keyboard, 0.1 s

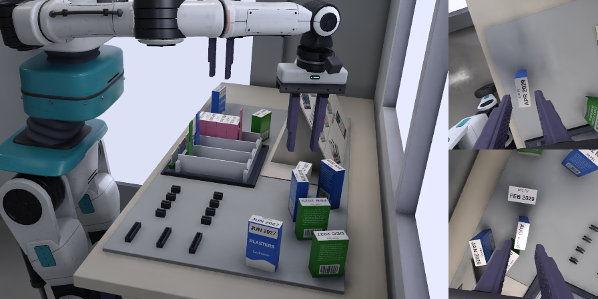R 183 454 1022, -1 100 0, -99 -1 -11, 38. L 11 478 1570, 0 100 0, 93 0 -36, 38. Base. Camera 632, 2 42 91, 100 -5 0

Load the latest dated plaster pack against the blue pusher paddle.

R> f1
